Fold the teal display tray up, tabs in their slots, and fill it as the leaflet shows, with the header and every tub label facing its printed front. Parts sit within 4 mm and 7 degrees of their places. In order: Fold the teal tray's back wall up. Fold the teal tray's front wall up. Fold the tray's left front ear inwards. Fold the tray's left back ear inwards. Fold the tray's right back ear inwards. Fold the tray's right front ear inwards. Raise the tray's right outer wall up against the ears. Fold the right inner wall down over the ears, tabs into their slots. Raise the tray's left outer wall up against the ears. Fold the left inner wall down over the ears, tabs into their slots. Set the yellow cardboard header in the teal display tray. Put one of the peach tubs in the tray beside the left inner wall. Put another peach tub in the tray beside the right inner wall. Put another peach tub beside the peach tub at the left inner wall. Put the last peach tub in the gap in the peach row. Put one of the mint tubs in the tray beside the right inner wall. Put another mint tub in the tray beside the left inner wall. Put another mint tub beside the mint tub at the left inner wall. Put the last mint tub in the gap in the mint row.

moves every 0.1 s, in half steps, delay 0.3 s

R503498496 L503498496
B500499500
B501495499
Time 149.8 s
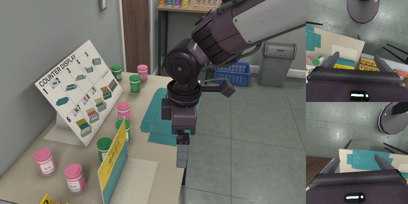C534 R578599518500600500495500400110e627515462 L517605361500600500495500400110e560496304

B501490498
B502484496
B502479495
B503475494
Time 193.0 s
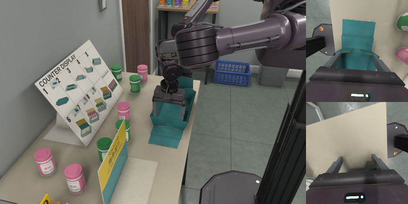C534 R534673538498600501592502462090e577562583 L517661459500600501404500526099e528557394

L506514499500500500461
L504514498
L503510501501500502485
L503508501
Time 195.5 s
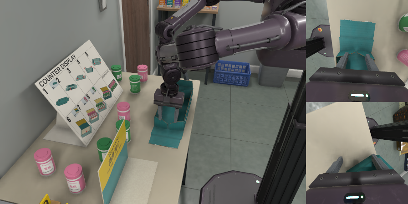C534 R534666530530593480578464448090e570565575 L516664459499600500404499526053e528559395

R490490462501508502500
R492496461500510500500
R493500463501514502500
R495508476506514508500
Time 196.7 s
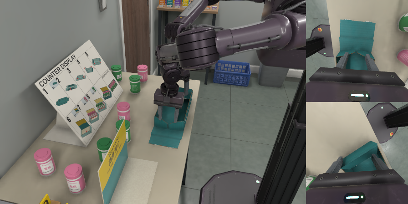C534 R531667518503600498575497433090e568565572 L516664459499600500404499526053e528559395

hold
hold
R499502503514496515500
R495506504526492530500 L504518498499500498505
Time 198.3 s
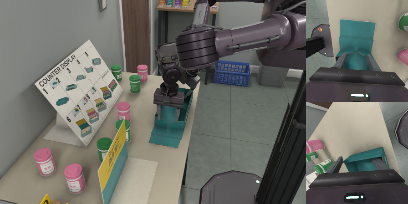C534 R530665519459588525574548453090e563564565 L516664459499600501404499527061e528559395

R504510507499486494500e504484513
R504508507500490496500e503488505 L505516496
R504514507498494492500
R501516506496498487500
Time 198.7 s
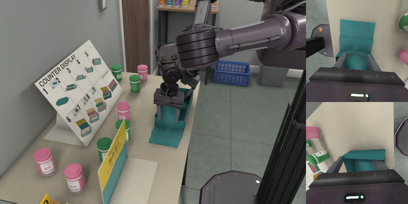C534 R530666518458589516583545466090e565561569 L516664459499600501404499527061e528559395

R501520506497500484500
R498522505498502487500
R498522505497504490500
hold
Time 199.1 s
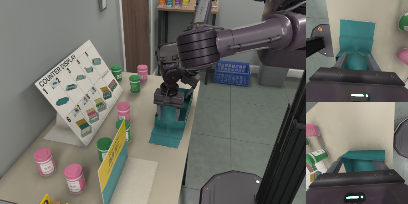C534 R530666518461591514585541468090e566560570 L516664459499600501404499527061e528559396

R498522505497504490500
R499522503498504492500
R500518500498508496500
R500512496501510502500
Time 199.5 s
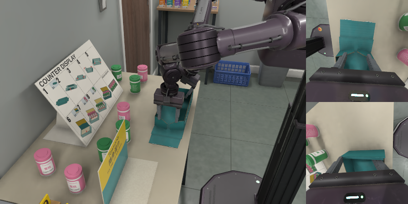C534 R530667518461591515585542466090e565560569 L516664459499600501404499527061e528559396

R501502493501508502500
R501492488500504500486
R497478481494494487500
R493470477489486477500
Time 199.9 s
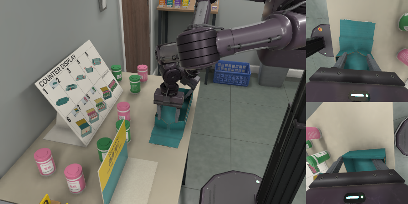C534 R529667518459589519581546463090e563562566 L516664459499600500404499527061e528559395

R495478485491490482500
R498492496496496493500
R500498500
hold
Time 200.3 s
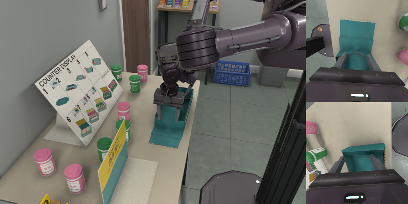C534 R528662514467594512587535466076e564559568 L516664459499600501404499527061e528559395

hold
hold
R507508505504510507514
R512514510506520513500
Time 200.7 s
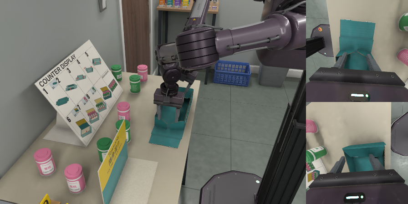C534 R528662514468594512588534466076e564558568 L516664459499600501404499526061e528559395

R514516511509518513500
R511514513509512513500e490516480
R508512512505504511500e496506487
R507508510504500509500e498504496
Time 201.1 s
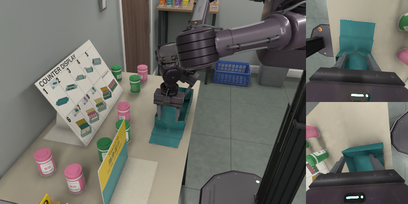C534 R530664516463591519581542459077e563562566 L516664459499600501404499526061e528559395

R510508511504496505500
R510506511504492503500
R507506510504488503500
R505506506502488504500
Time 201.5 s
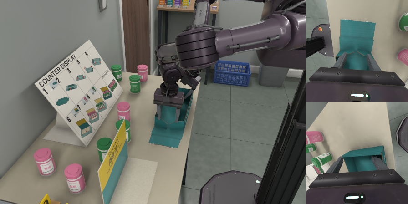C534 R530665518457588522577548459089e562562565 L516664459500600501404499527062e528559395

R507506505501490502500
R506506504503490501500
hold
hold
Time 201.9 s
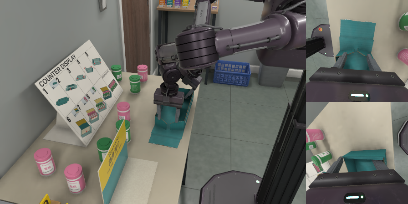C534 R531666519454587520579550464089e564561567 L516664460499600501404499527062e528559395

R506508504496496493500
R504512505496494487500
R501512506495496485500
R501516506497498484500
